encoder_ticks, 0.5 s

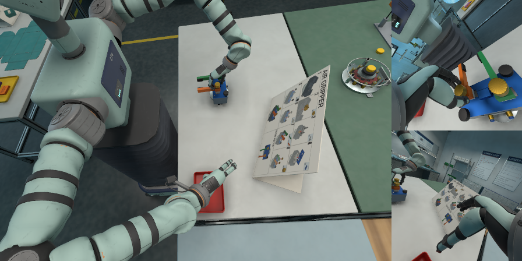R joints 110 106 -142 123 -139 -17 -106, 387 -307 1086, 14 50 -85, 88 32 34, 81, tips 13 -10 103, 18 89 104, 3 90 105. L joints 101 33 -127 74 -45 84 19, 423 125 985, 0 0 -100, 94 34 0, 31, tips 14 -17 105, 18 -61 106, 3 -61 106. Torso joints 357. Base. Camera 381 -484 1714, -8 46 -88, 99 -4 -12
3298,3251,429,3445,469,1858,844,81,13,-10,103,18,89,104,3,90,105,3194,2421,600,2893,1537,2998,2268,31,14,-17,105,18,-61,106,3,-61,106,357,0,0,2048

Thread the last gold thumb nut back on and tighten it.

3299,3252,429,3447,468,1861,844,81,13,-10,103,18,89,104,3,90,105,3185,2489,613,2957,1625,2861,2454,33,13,-16,105,18,-62,106,3,-62,105,357,0,0,2048
